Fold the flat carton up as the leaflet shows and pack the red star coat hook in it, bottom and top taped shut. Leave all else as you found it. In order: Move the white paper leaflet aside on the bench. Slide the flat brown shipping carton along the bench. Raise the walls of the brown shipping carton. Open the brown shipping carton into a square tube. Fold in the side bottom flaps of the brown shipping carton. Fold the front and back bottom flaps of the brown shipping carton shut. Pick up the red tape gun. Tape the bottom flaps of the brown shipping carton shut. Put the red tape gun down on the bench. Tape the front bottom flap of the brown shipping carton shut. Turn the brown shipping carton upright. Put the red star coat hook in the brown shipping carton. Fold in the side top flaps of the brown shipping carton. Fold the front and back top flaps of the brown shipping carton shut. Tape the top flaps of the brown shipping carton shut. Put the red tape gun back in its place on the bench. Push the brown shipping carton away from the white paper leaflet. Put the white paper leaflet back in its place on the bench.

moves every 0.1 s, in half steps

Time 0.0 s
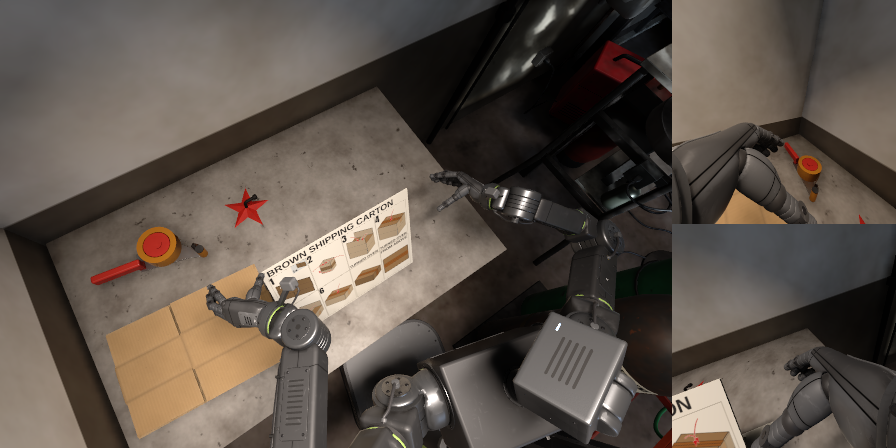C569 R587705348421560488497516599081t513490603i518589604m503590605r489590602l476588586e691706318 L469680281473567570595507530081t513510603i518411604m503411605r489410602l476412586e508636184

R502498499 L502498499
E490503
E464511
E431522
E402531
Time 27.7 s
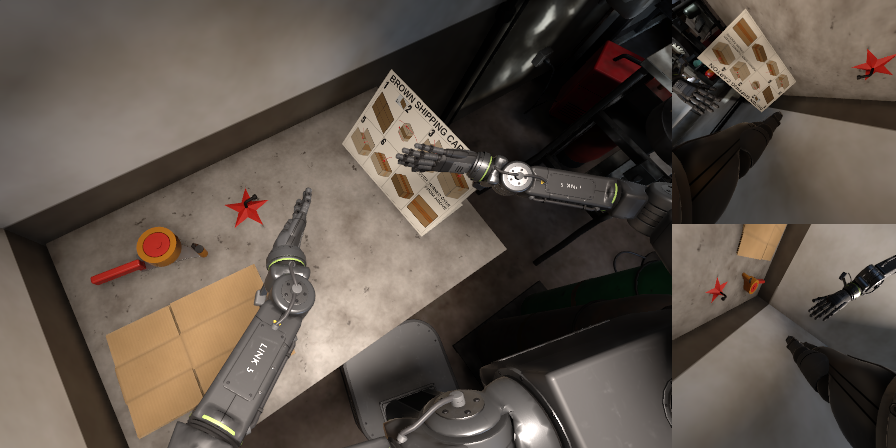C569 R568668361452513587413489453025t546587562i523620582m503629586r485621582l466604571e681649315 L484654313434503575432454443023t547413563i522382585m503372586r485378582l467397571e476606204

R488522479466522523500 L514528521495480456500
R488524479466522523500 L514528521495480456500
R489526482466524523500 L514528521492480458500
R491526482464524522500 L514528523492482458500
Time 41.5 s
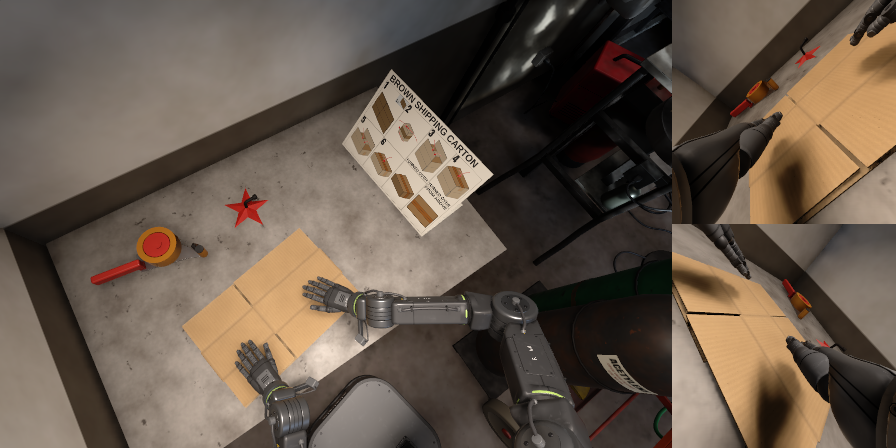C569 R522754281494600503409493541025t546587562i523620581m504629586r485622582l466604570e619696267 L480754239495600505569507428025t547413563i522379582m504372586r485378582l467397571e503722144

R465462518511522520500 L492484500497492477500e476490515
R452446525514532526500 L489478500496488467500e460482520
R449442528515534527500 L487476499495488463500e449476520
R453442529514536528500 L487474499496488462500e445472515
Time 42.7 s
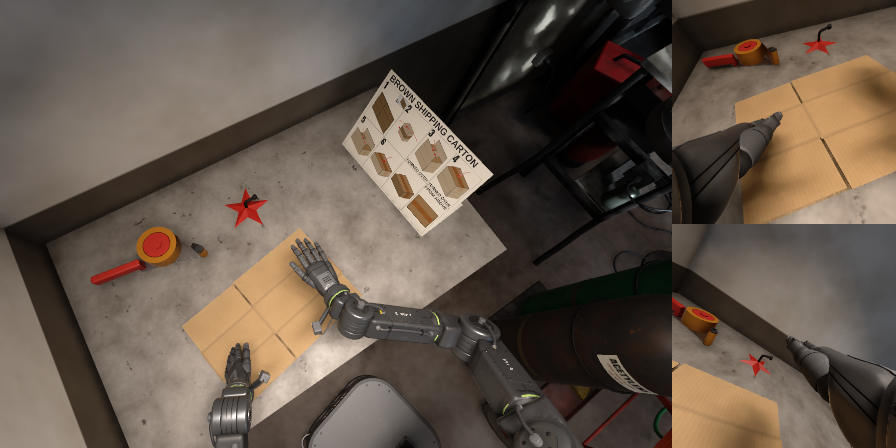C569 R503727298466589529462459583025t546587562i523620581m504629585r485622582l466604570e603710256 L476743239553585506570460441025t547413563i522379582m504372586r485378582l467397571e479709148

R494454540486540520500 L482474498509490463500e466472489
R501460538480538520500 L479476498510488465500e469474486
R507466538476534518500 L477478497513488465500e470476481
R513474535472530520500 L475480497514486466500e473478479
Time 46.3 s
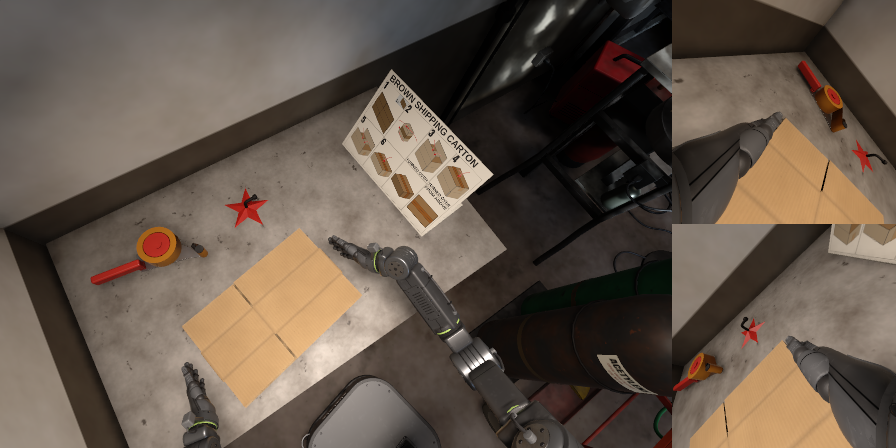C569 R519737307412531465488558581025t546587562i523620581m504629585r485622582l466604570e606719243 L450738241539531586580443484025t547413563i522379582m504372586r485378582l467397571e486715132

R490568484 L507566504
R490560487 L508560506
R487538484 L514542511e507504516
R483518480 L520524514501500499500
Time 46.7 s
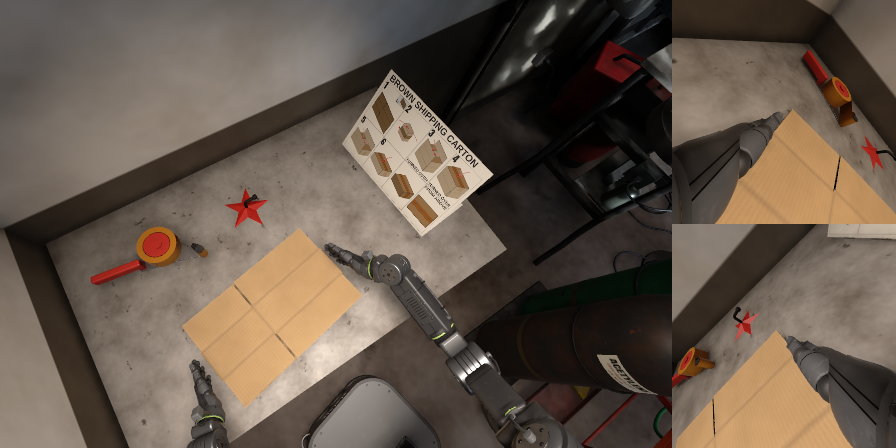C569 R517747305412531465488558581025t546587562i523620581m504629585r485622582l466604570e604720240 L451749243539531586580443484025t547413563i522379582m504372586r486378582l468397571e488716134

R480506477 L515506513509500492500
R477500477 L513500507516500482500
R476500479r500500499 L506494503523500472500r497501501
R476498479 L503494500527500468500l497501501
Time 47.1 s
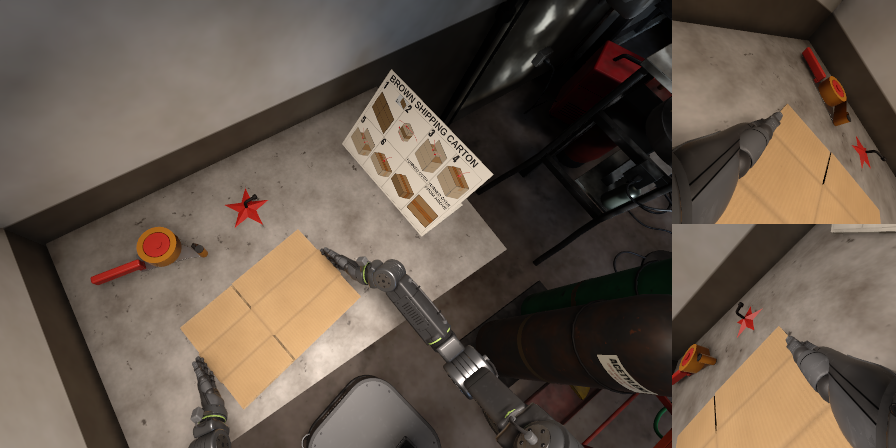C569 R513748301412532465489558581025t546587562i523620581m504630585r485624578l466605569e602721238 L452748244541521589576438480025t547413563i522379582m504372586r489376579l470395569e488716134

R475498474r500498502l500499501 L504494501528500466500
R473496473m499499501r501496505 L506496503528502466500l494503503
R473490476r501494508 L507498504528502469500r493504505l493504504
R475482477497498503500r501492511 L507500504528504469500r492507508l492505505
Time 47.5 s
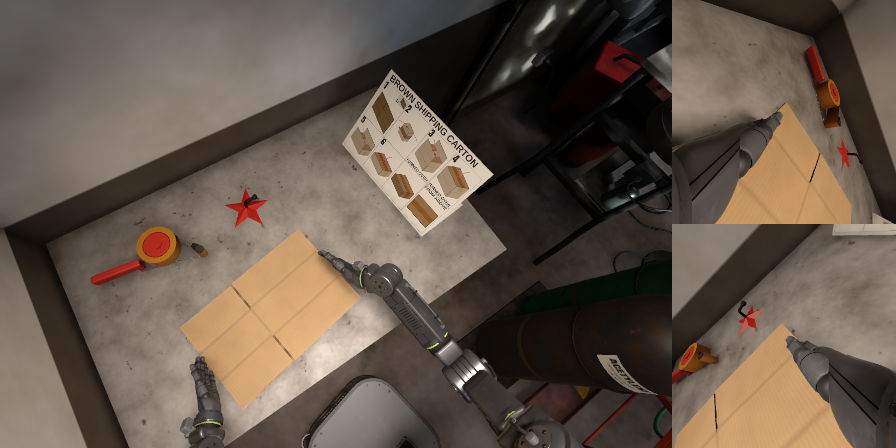C569 R512747299412534467491556582027t546587562i523620581m504632581r484628572l466609562e601721236 L451746243542506591569432473025t547413563i522379582m504371585r490373575l472392565e487716133

R476468481500498500500r501490513l500494509 L508502506523504475500r491508510l491508509
R479454484501498496500m499496505l500493510 Lr490509511l490509510
R480442486506496492500m499495506r502489515l501491512 Lr492510512l490510511
R485434487510496487500m499495506r502488516l501491512 Lr491508509l489510511
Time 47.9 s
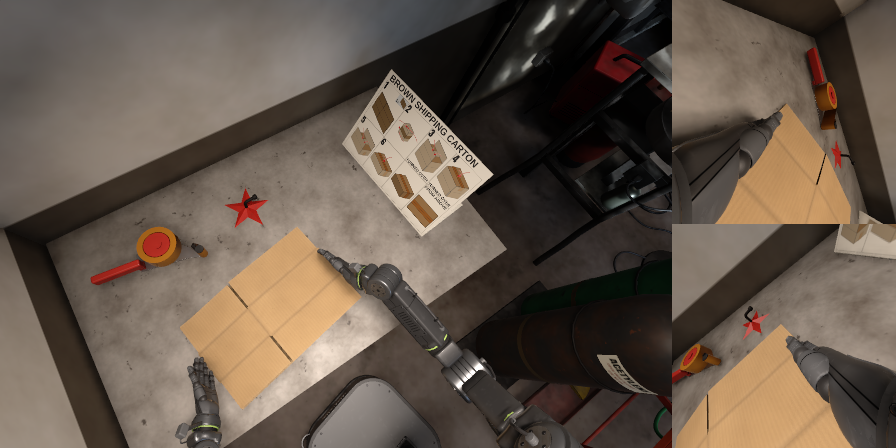C569 R510739298414541470495552585026t546587562i523620581m504631583r485627574l466608564e601721237 L450745241541499591566431470025t547413563i522379582m504371586r490375577l471393567e487716133

R485432487513496485500m499494506r502487516l501490512e496492521 Lr491509510l488510511
R486434489513496485500m499495506r501487514l501490512 Lr490510510l488509509
R487454490m499495505r501487514l501490510 Lr490509509l487508507
R492476491501496499500r501488511l501491509 Lr489509509l489508506
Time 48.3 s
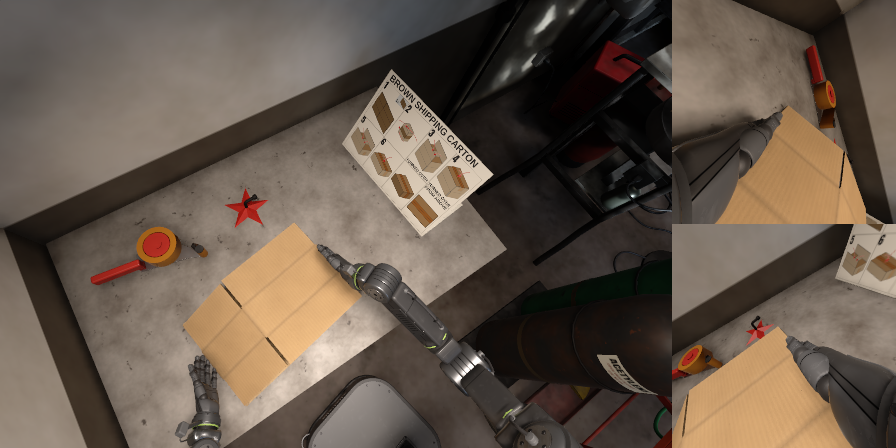C569 R509729297419552473499544590023t546587562i523620581m504625589r486621582l467602572e600720240 L450745242542498591565431468025t547413563i522379582m504371586r486379582l468397573e487716133

Rr501490510l501491508 Lr490509508l488507505
Rm498501500l500491508 Lr490508507l489507504
Rm498502499 Ll490507504
R493504493494498503500m498503498r500492507l500492507 L520504509l490506503
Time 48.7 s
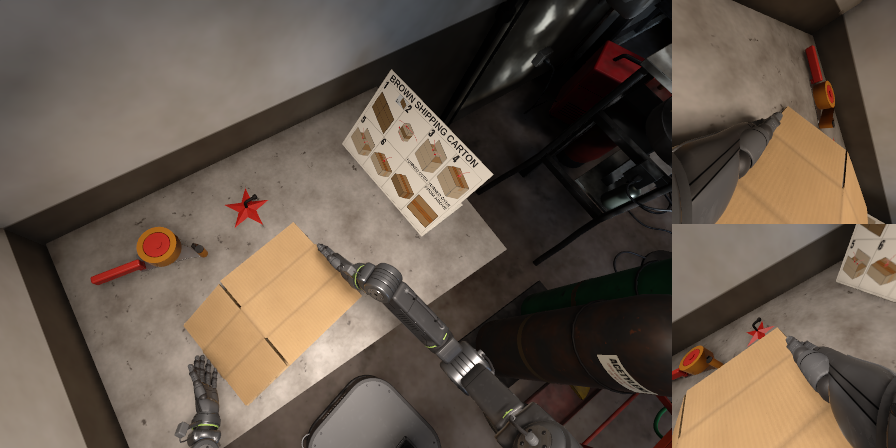C569 R509728297419552473498544590023t546587562i523620581m504625590r486620584l467601574e600720241 L450745242542497591565431468025t547413563i522379582m504371586r485380584l466399574e488716134

Rm498502497l500493506 Lr491506505l491506503
Rm498503496r499493506 Ll491505502
Rl500494506 Ll491504501
R497486494494498503500m497503496l499494505 L523504511r492505504
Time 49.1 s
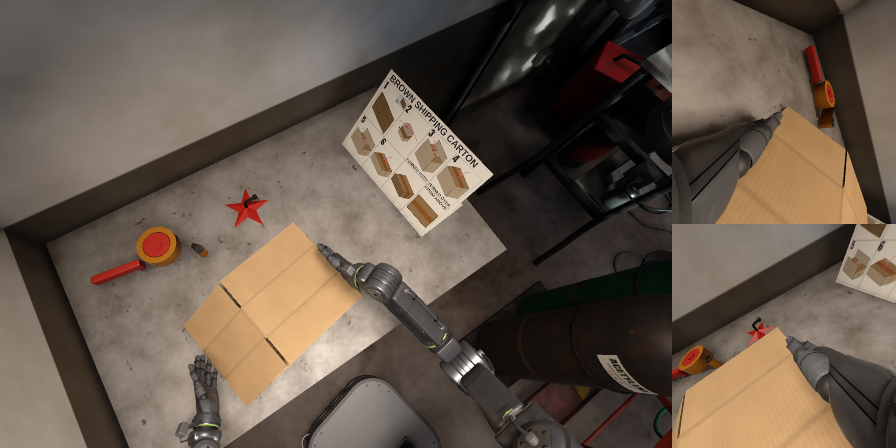C569 R509728297419553474499543590024t546587562i523620581m504626589r486620583l467601574e600720241 L450745242542497591565431468025t547413563i522379582m504371586r485379583l466399573e488716134

R503454500497498500500l499495505e501490521 L531504520l491503501
R497428491503498497500m497503495l499496504e510480541 L538504527l492503501
R480424472509496497500m498503495e512474550 L539506531
R461440446517494497500m500503496e507478538 L537504528506502486500l492501499
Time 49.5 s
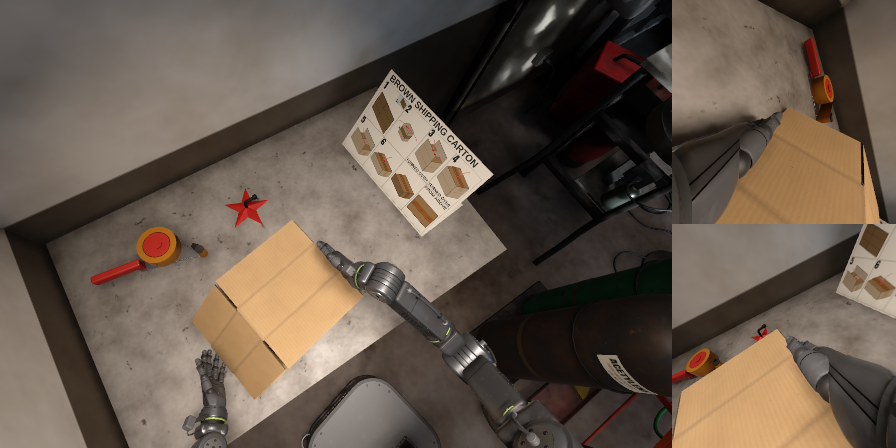C569 R509719296420555475499541591024t546587562i523620581m501627588r485617586l466599576e601717246 L454745246543496590563430467025t547413563i522379582m504371586r483382586l464402575e489717135

R449462429527488496500m502500500r501497503l501499501 L531504523510502484500r494502501l492499498
R448482425531486495500 L527504519513502482500r495502501l493499497
R454502433530484493500m502499500r500498502l500499501 L521504513516502479500r495501500l493499497
R461512446524484493500m501503496r500498502l498499501 L518504513517504477500r496500500l494501499
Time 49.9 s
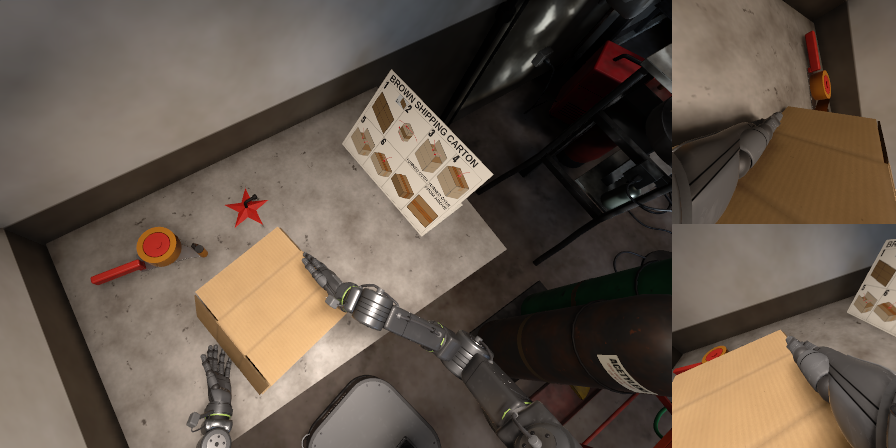C569 R500714284425563481494522597023t546587562i523620581m504625590r489619584l467600575e599716247 L457744248542488590559428463025t547413563i522379582m504371586r483381585l464401575e491718138

R466518455521484493500r497499502l499500500 L515504510517502477500r496500500l495498496
R471524459518486493500m499504495r497499502 L514504509517502477500r496500499l495497496
R475528463517486492500m498503495r496498503l499502497 L513504507517502477500r496500499l496497496
R478530466518486490500r498498502l500503496 L511502506519502479500r496499498l496496495
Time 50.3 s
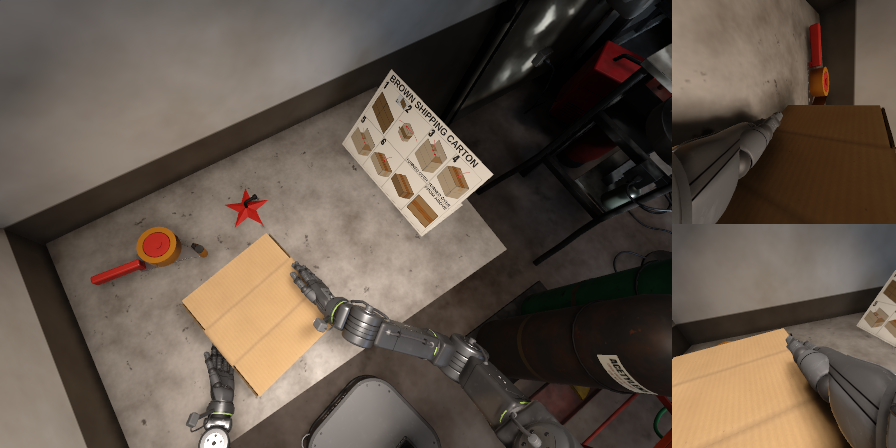C569 R496717278429569485487509599025t546587562i523620581m508628586r486622582l466601574e597717245 L457744249541477588552426457025t547413563i522379582m504371586r484381584l464400574e494719141

R482532467517484489500m496502497r498498502 L510502504518502479500l497496495
R473540462521484487500m495501497 L507504501521502476500r497500500
R461550449524482485500m494501497r499499501e477504489 L499506496524502473500r497500500l498497496
R448560439526482483500m490501497e466506483 L492506489527502470500r497500500l498497496
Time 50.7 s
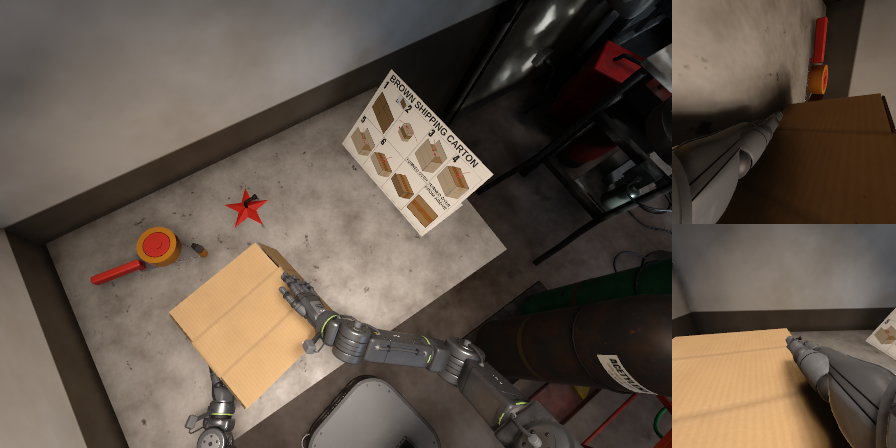C569 R491724271436576489478495597025t546587562i523620581m511629585r484620584l467603572e596718244 L457744249538462584542426448025t547413563i522379582m504371586r484380583l465399573e498720145

R445564439521484482500m492501497 L489506486528500469500r497499499l499496495
R451564445516486485500m488498500r501500499 L489504486524500473500r498498498
R459560453513490487500m490500497 L492504489518500479500
R470544464510494490500m492499497r501502497 L496504493513500487500r499498497l499497496
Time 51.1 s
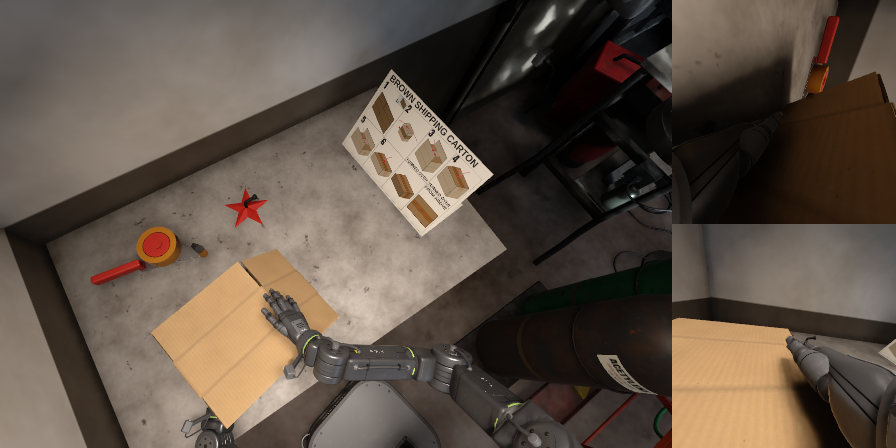C569 R483734262444583494470487595025t546587562i523620581m500628584r484619586l467603572e589719240 L455744247531447579532428439025t547413563i522379582m504371586r483379583l466397572e499720149

R485526479m498501497r501502497 L500502494507500493500
R494510491m503500502r501503496 Lr500498498
Rm505499504r501503496
Rm505498504r501502496 Lr500498498
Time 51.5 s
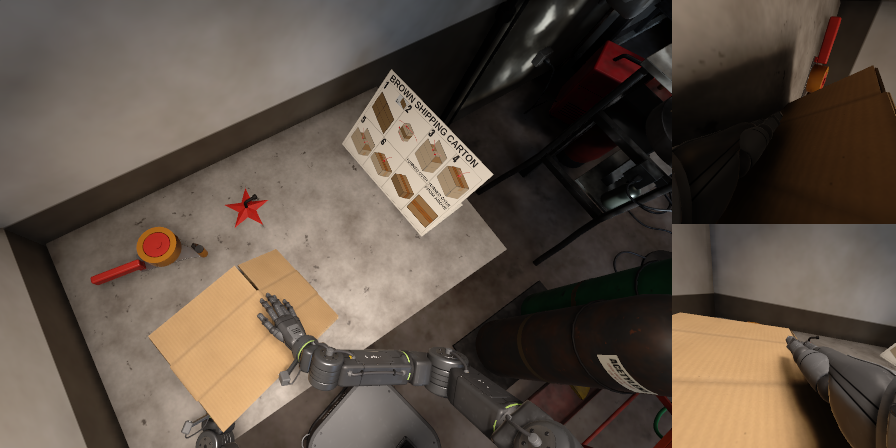C569 R482736261446584495470486594025t546587562i523620581m501630584r485620584l467603572e587720238 L455744246530445578531429437025t547413563i522379582m504371585r484378582l466396571e499720151

Rm503499502r501502496 Lr500499499l499498497
Rm502500501r501502496 Lr501500500
Rm502500501r500502495 Lr500499499
Rm502498502r500502495 Lr501500500l498498498
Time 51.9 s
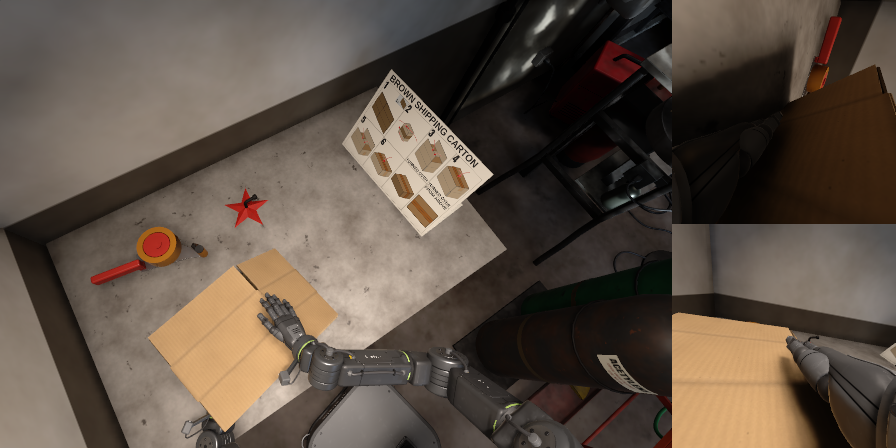C569 R482736261446584495470486594026t546587562i523620581m503631584r486622582l467603572e587720238 L455744246530445578531428437025t547413563i522379582m504371585r485378582l467397571e499720150

Rm502499501r499503495
R500500500r499500500
R501502501m501498503r500498503 Lr500500499
Rm501497504r500498503 Ll498499499
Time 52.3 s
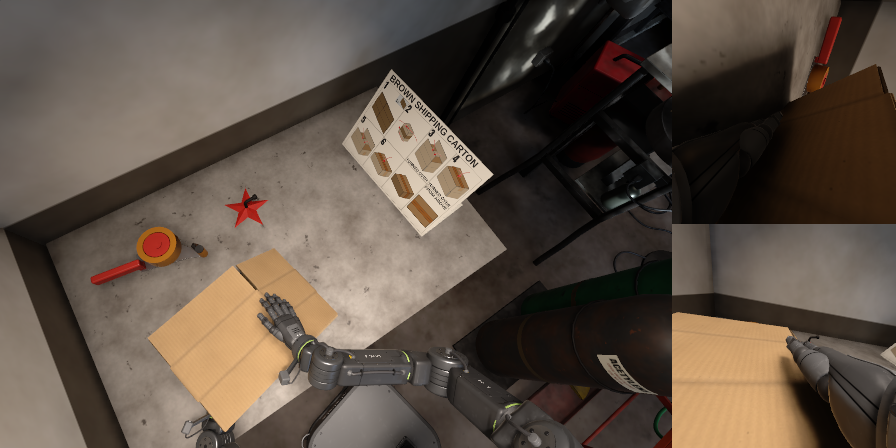C569 R481737261446584495470486594026t546587562i523620581m504631584r485622581l467603572e587720238 L455744246530445578531429437025t547413563i522379582m504371585r485379582l467396572e499720151

Lr500499498
Rm501498502
Ll498499498
Rm500498502
Rm500497503
Rm499496504 Ll499498497
hold
Lm499501501
Rm499496504 Lr499499499
hold
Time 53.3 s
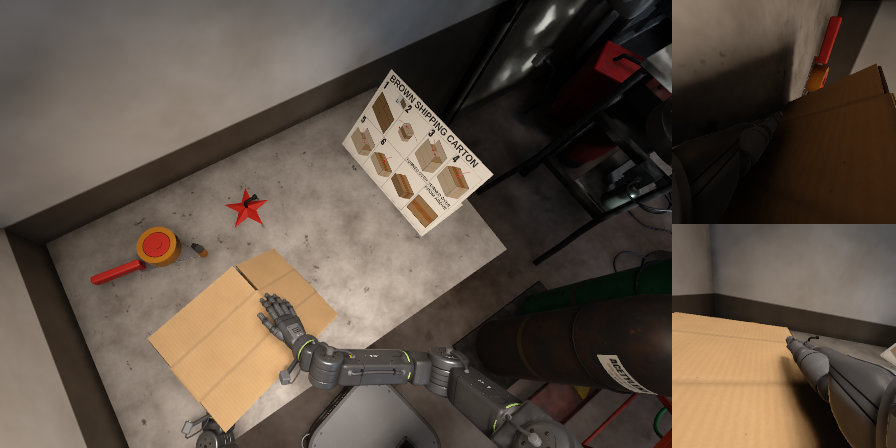C569 R482737261445584495470486594025t546587562i523620581m504629585r485622581l467603572e587720238 L455744246530444578531429437025t547413563i522379582m504371585r485378582l466397571e499720151

Rm499496505 Lm500501502
Rm499497504
Ll500498497
Rm500496505 Lm500500501
Lm500501502l500498498
Lm499502503
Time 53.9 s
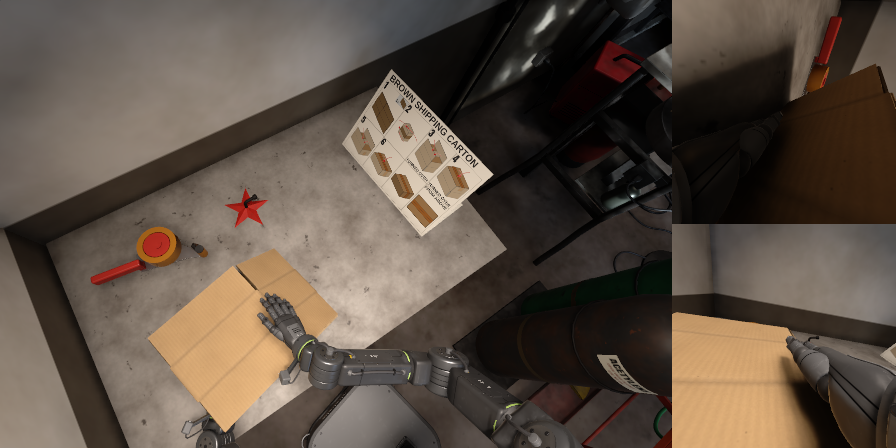C569 R482737261445584495470486594025t546587562i523620581m504629585r485622581l467603572e587720238 L455744246530444578531428437025t547413563i522379582m504371586r486378582l466397571e499720151

Lm499501501
Rm499495505 Lm499504504
Ll500498497
Lm500500499r498499499
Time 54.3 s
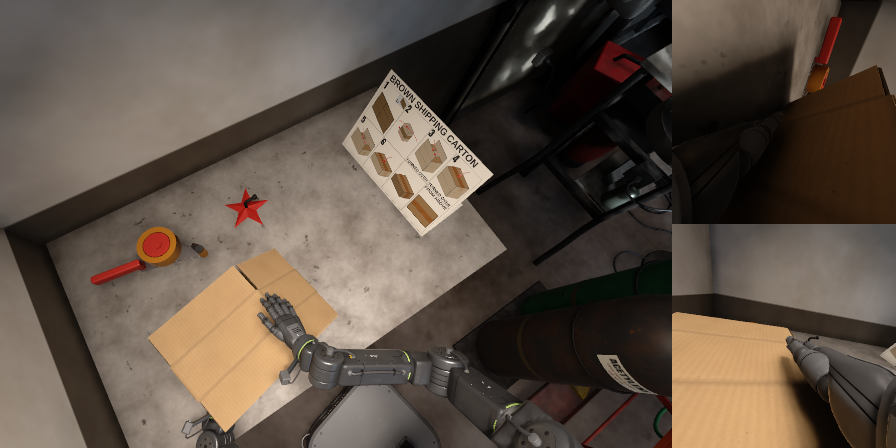C569 R482737261445584495470485594025t546587562i523620581m503629585r485622581l467603572e587720238 L455744246530445578531428437024t547413563i522379582m504373588r486379582l467397572e499720150

Rm500496504
Rm500495504 Lm500499498r498498498
Lm500499498l499498498
Rm500496505 Lm500500498
Rm500495505 Lm500500498r498498498
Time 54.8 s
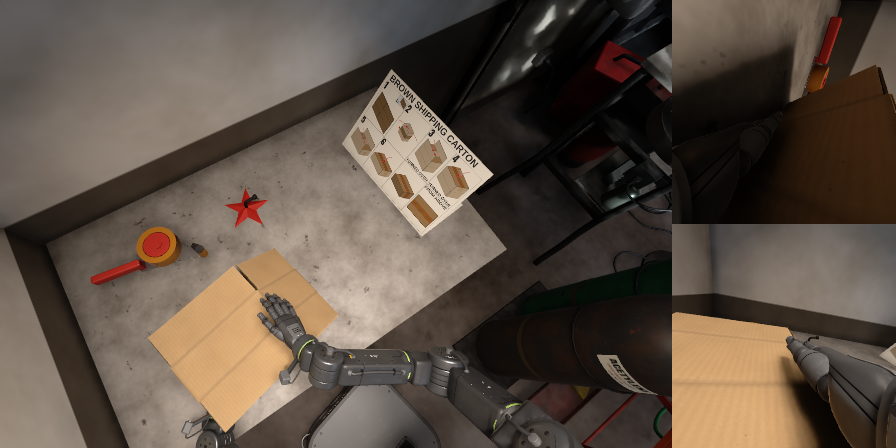C569 R482737261445584495470485594025t546587562i523620581m503629585r485622581l467603572e587720238 L455744246530445578531428437025t547413563i522379582m503372587r485378582l466397572e499720150

Lm500500498l500498497
Rm500495505 Lm500500497r498499499
Rm500496505 Lr498501500
Rm500497504 Lm500500497
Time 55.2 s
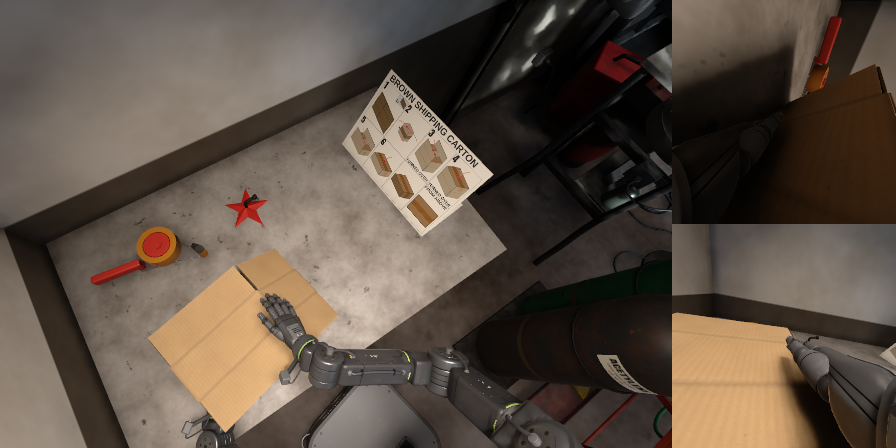C569 R482737261445584495470485594025t546587562i523620581m503629585r485622581l467603572e587720238 L455744246530444578531429437025t547413563i522379582m503372584r485378582l467397571e499720150

Rm500496505 Lm500500498r498500499l499498498
Lm500498500r498498498
Lm500498500r499499499
Lm500499501r499499498l499498498
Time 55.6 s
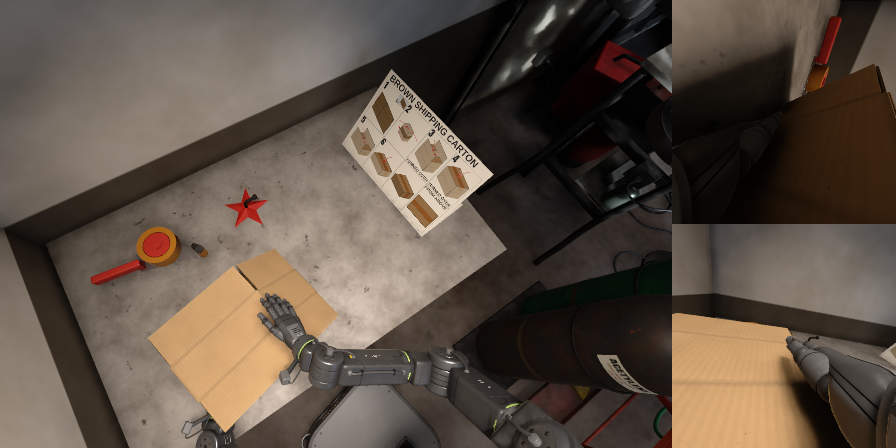C569 R482737261445584495470485594025t546587562i523620581m503629586r485622581l467603572e587720238 L455744246530444578531429437026t547413563i522379582m503369583r485378582l467396571e499720150

Lm500502503l499499498
hold
Lr499498498l499501500
Rm500495505 Ll498501500
Lm501500500l499500499
Lr499498498l500498497
Lm500501500
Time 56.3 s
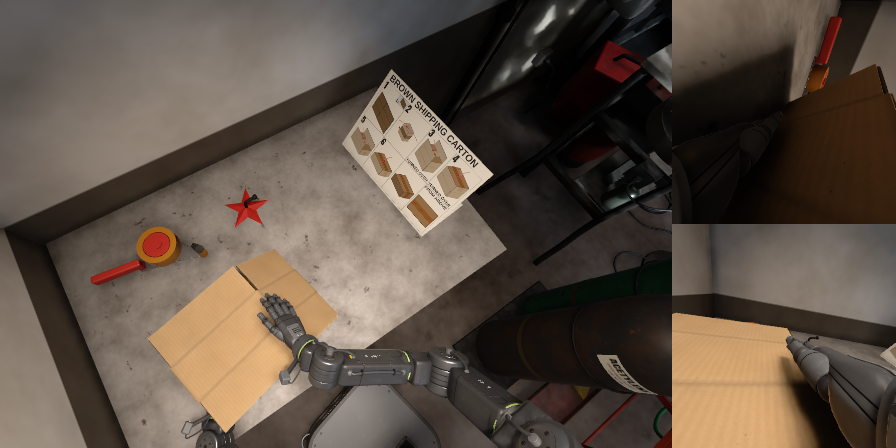C569 R482737261445584495470485594025t546587562i523620581m504629586r485622581l467603572e587720238 L455744246530445578531429437025t547413563i522379582m504371585r485379582l466398573e499720150

Ll500497496
hold
Ll500498496
Lm500499500
Rm501496505 Ll500498496
Lm500500501
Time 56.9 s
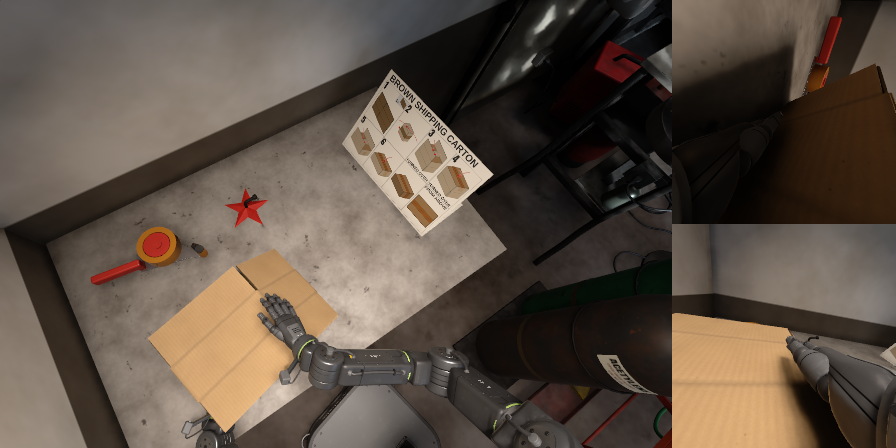C569 R482737261445584495470485594025t546587562i523620581m504629586r485622581l467603572e587720238 L455744246530445578531429437025t547413563i522379582m504370585r485378582l467397572e499720150

Ll500498496
Rm500497503 Ll499498496
Ll499498495
Lm500499499r498498497l499498495
Rm500496504 Ll499497494
Lm500501500l499497494
Lm500502501l499497493
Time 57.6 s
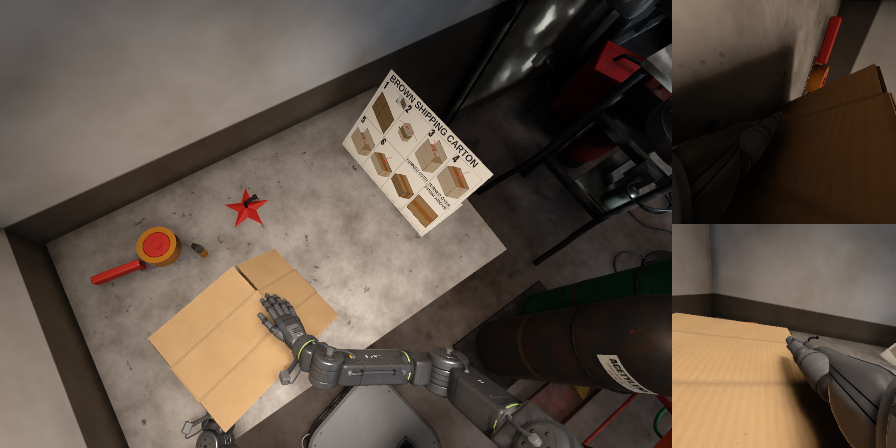C569 R482737261445584495470486594025t546587562i523620581m504629585r485622581l467603572e587720238 L455744246530444578531429437025t547413563i522379582m504370585r485378581l467396571e499720150

Rm500496505 Lm500501501l499497493
Lr499499498l500496492
Ll500496492
Rm500497503 Lm500501502r499499499l500495491
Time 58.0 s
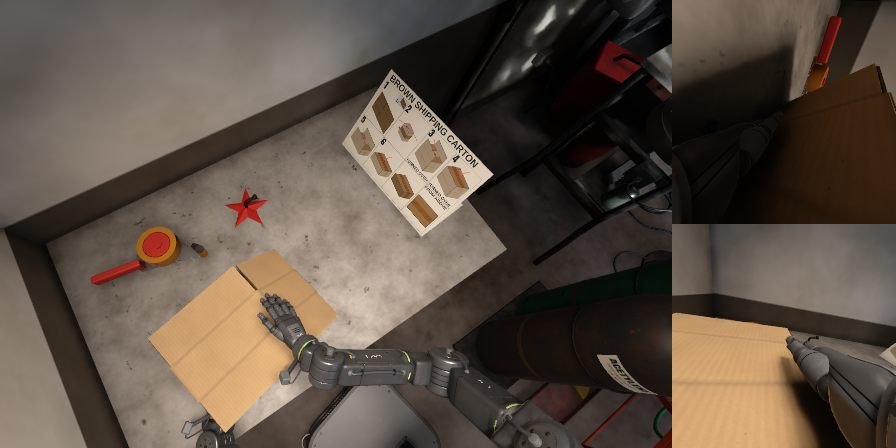C569 R482737261445584495470485594025t546587562i523620581m504629586r485622581l467603572e587720238 L455744246530444577530429437025t547413563i522379582m504370584r485378581l467396570e499720150

Rm500497503 Ll499496491
Ll499496491
Rm500495504 Lm499503503l499496491
Lm499504504r499500500l498496491
Rm500495505 Lm499503503l498496491
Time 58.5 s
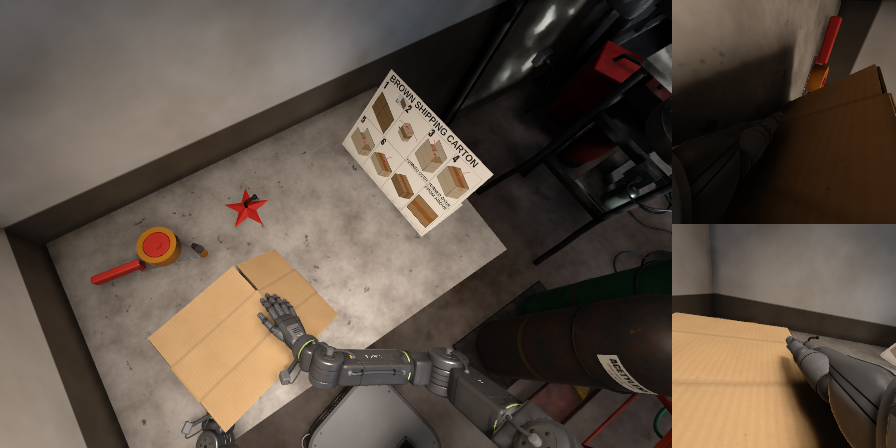C569 R482737261445584495470486594025t546587562i523620581m504629585r485622581l467603572e587720238 L455744246530444578530428437025t547413563i522379582m504371585r485378581l467395570e499720150

Rm500496504 Lm500501501l498496491
Rm500497504 Lm500501501r499500500l498496491
Rm500496505 Ll498496491
Lm500502502l498496491
Lr499500501l498496491
Rm500495505 Ll497496491
Lr499501501l497496491
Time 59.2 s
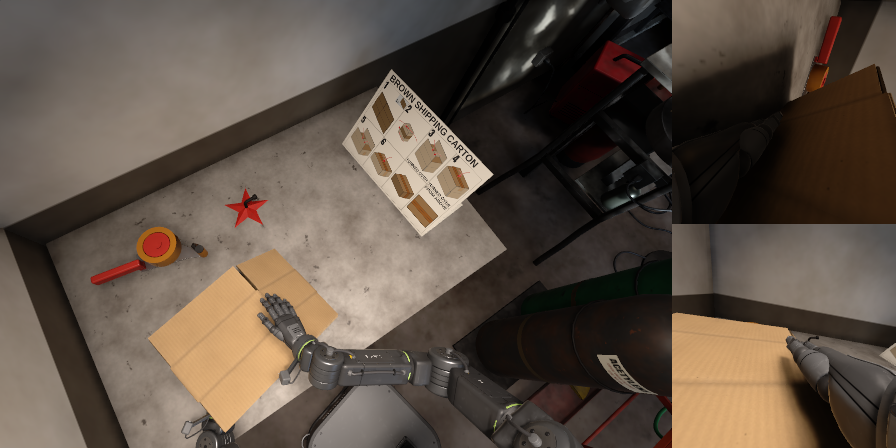C569 R482737261445584495470485594025t546587562i523620581m504629585r485622581l467603572e587720238 L455744246530444578530428437025t547413563i522379582m504371585r485377581l467396570e499720150

R503496500499498501500 L501502499499500501500l497496491
R518474516491500508500 L507500504491500508500m499502503l497496491
R537452534482502515500 L511496509484500518500l497496491
R553434554474506520500e551488540 L514490511477500525500m500502502r500501501l497496491
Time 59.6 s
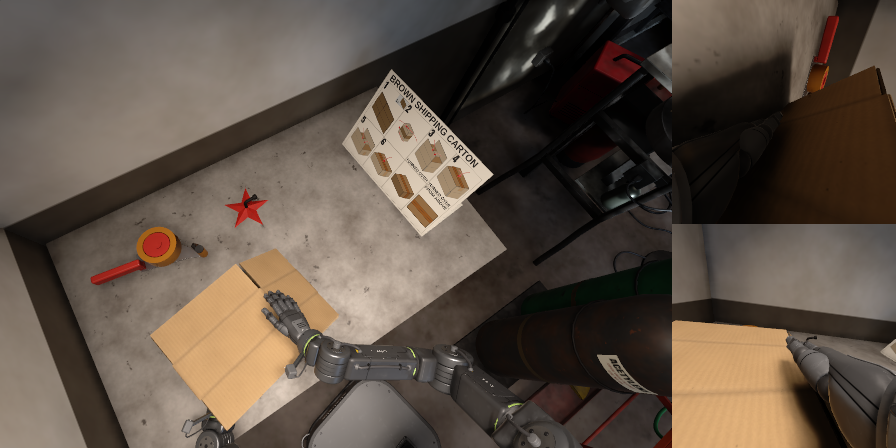C569 R484733263442581492470488595023t546587562i523620581m503625589r485622581l467603572e590719240 L455744247532448579533427440025t547413563i522379582m503371586r484378581l466396571e499720149

R562432560472506520500m500503498 L517484511474500528500m500502502l497496490
R556444554476504518500m500504496 L516480507477498528500
R545460543480502517500 L514480503483496528500m500499499r501500500l499496491e487500459
R537470534484500515500 L514478500487494527500m501498498l499498495e487498465
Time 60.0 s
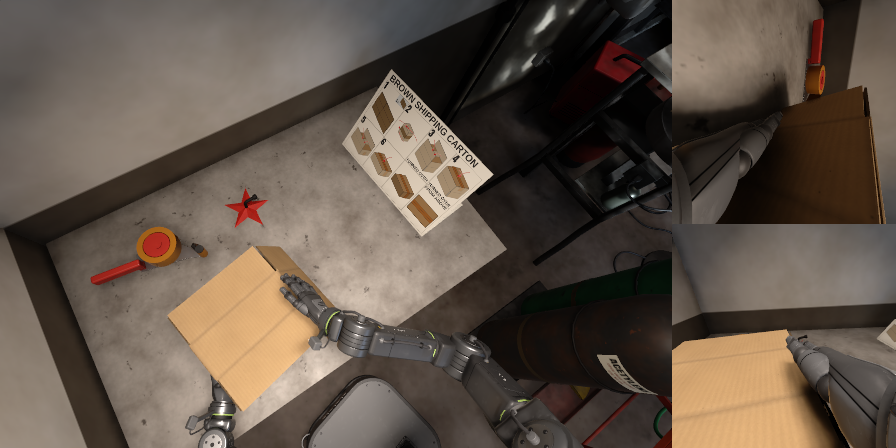C569 R493723273433572482474500596024t546587562i523620581m503627589r485622581l467603572e599717246 L458741249538466586547427451024t547413563i522379582m503373587r485379582l464392561e498721142

R532476530484500515500m500499500 L514480500491494525500l500501501e489498469
R531478526486500514500m500503497 L517480500494496525500l501503507e493498476
R530482524486500514500 L517480500497498528500l502503508
R525484523487500515500 L517480497498502530500l502503506
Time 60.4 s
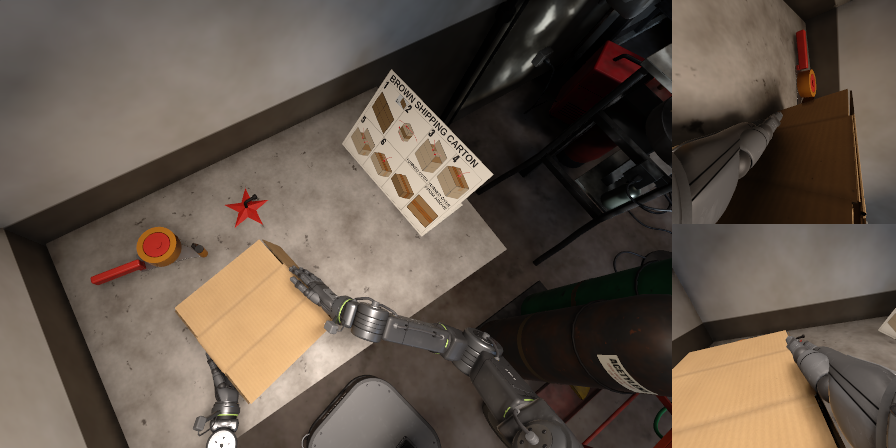C569 R498719277427564476473506596025t546587562i523620581m503628587r485622581l467603572e605716248 L461738249541476588559433455025t547413563i522379582m504371586r485379582l465394567e496721137

R524486521486500517500m500500499 L518482496498504530500
R524486519487500518500m500500499 L517484494500504531500l501502503
R523488517487500518500 L516484493501506530500
R523490517490498518500m500499500 L516484493503506528500
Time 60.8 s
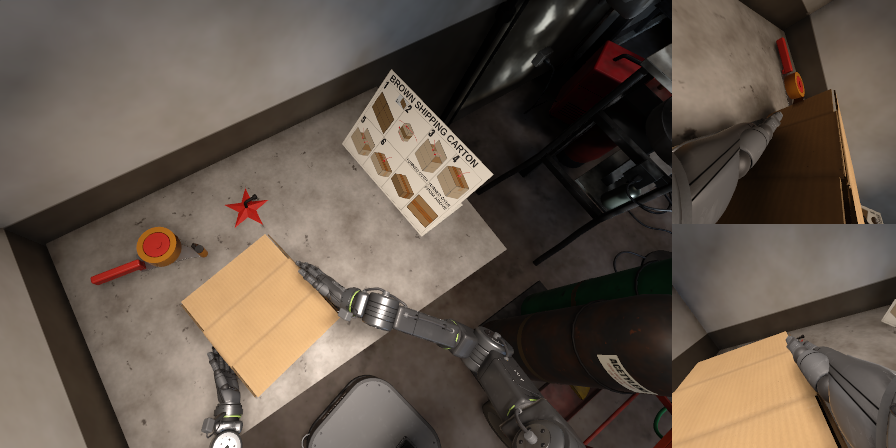C569 R501717280422555472472510596024t546587562i523620581m503626590r485622581l467603572e611715249 L463736249546483587568443454025t547413563i522379582m504371586r485379582l466396570e496721135

R521490516490498518500m500503496 L516486493503508528500
R521492516490498521500 L514488492506508528500
R521492513490498521500 L513492490507510530500
R521494513490498521500 L513494487508510528500
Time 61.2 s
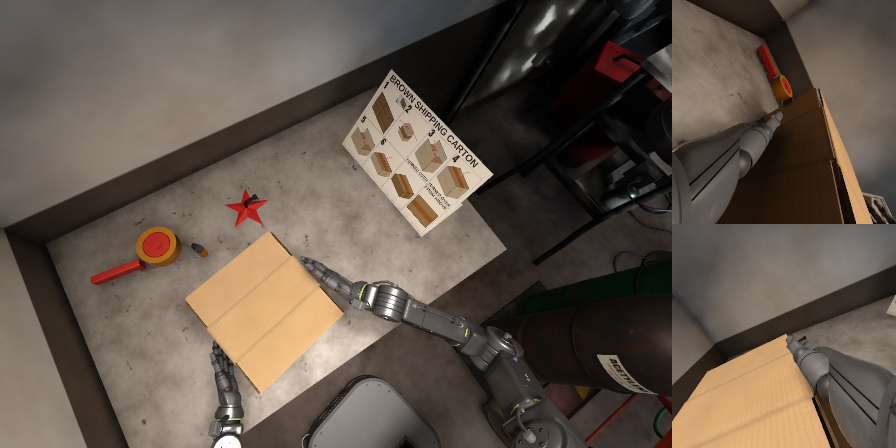C569 R505715283416543467469513594024t546587562i523620581m503626589r485622581l467603572e616713249 L466735247553490584574457448025t547413563i522379582m504371586r485379582l467397571e497721134

R520494511491496523500 L510496487508510528500
R521496513491498523500 L509498486508510528500
R521496513494498523500m500499500 L507500484510512527500
R520496511494498523500m500503496 L507502484511512526500
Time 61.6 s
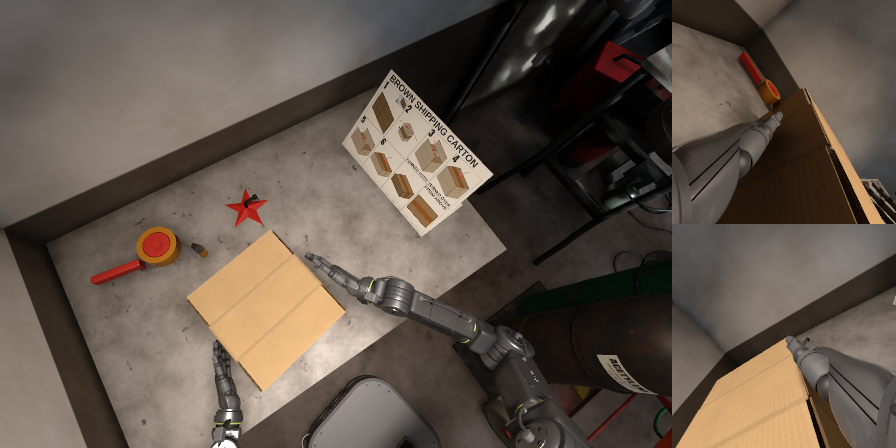C569 R508714285412530464466513593023t546587562i523620581m503625591r485622581l467603572e622712249 L468735245559495580577473442025t547413563i522379582m504371586r485379582l467397571e499722134

R520498511496498521500m500503496 L506504483511512523500
R521500513497498523500 L503504483513512521500
R525500514498498524500 L500502483514514520500
R525500514498496524500e541436555 L499500482514514520500
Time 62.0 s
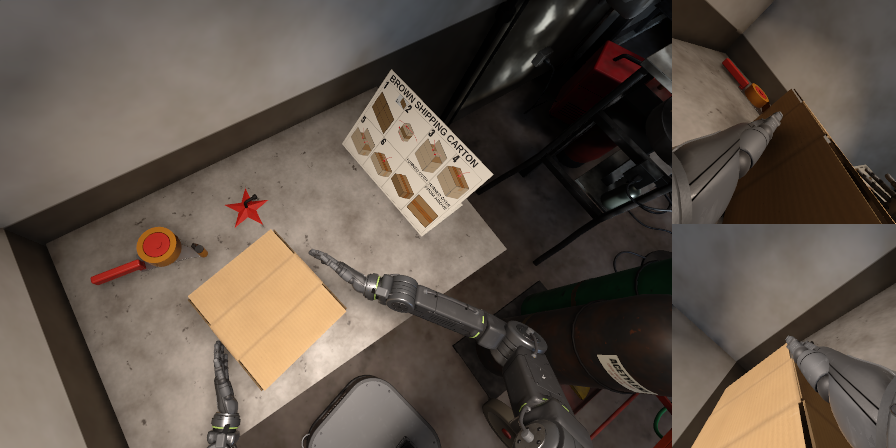C569 R511714287409519462464510593024t546587562i523620581m503626589r485622581l467603572e627708251 L468736243565497576575485436025t547413563i522379582m504371586r485379582l467397571e502723135

R528502517498498518500e538422567 L500500483515512518500
R524512516497498500500e525450540 L503502486511502514500
R520522509496498479500e508488506 L504506490507490510500e517504494
R511528497493494465500e497512489 L507508493504482507500e523506486
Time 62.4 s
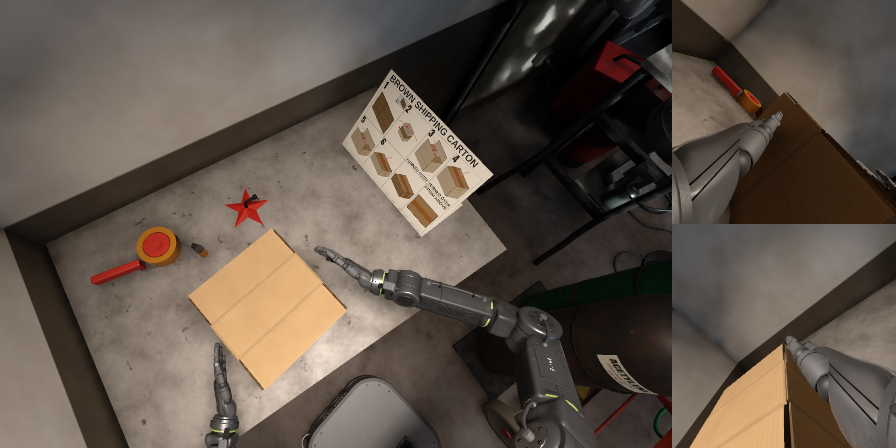C569 R515716290410518460462512592024t546587562i523620581m503626589r485622581l467603572e632699258 L469736241566498575575497434025t547413563i522379582m504371586r485379582l467397571e503723136

R509534492493494456500e492510494 L507508493506478506500e528508486
R510546490496492456500e491502506 L509512492507480507500
R513558490500490460500m500499500 L510514493508482509500
R514570486506486483500m500503496 L513518493510484510500
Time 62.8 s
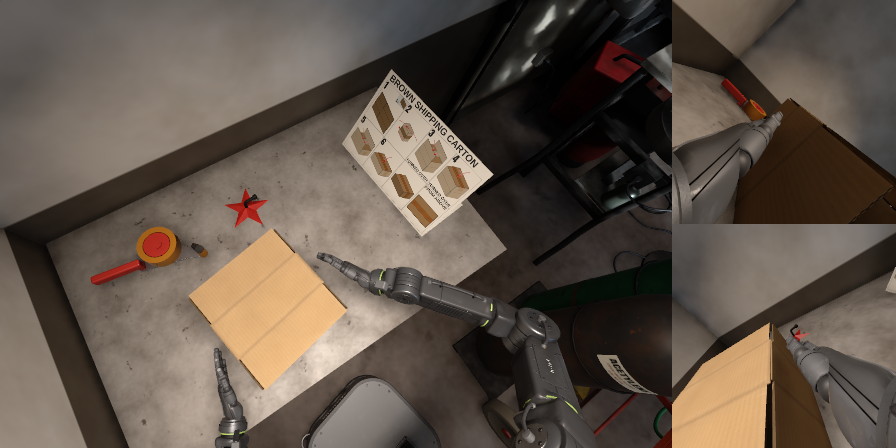C569 R517725288419537455462523589023t546587562i523620581m503625591r485622581l467603572e631700258 L469738240557498582582503443025t547413563i522379582m504371586r485379582l467397571e509725135

R516572485510484507500e504486510 L513520493508488511500
R513564487511486526500e500510489 L511518494507498510500
R513550496511492531500e485554448 L507512496506508509500
R510540499510494535500e464596404 L503510497506516509500
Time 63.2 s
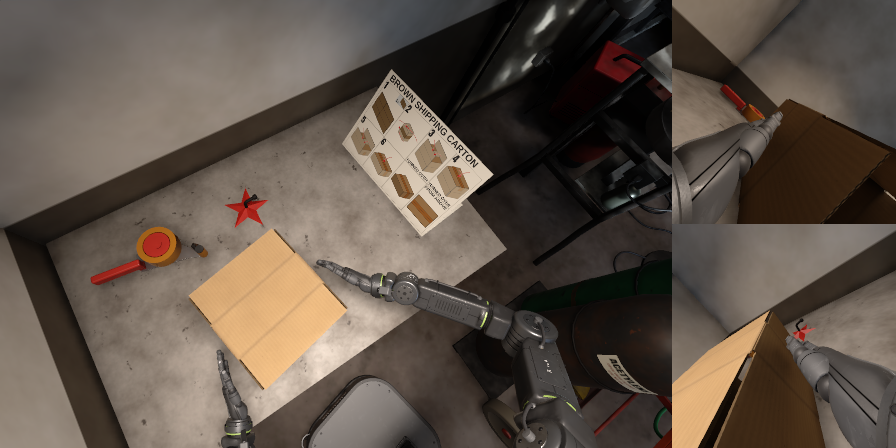C569 R519735287418530451452513587024t546587562i523620581m503626589r485622581l467603572e631702257 L471741239556498583582510444025t547413563i522379582m504371586r485379582l467397571e513726137

R509534497511494540500m500499500e443608382 L501508496506520509500
R509532494510492544500e426594391 L501508496504520507500
R510532493510492547500 L501508496503522509500
R507532493508492545500m500505494 L503508497501522507500
